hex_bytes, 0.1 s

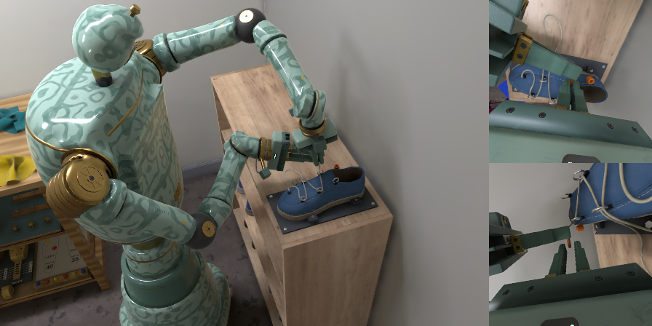R 116 892 916, 98 21 -4, -22 97 -6, 16. L 132 885 888, 14 99 4, 95 -15 27, 5. Base. Camera 1016, -6 70 71, 100 9 0

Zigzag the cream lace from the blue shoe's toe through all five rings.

83E80979D8017D47F8DB281382E7E9800800800FFF800800800
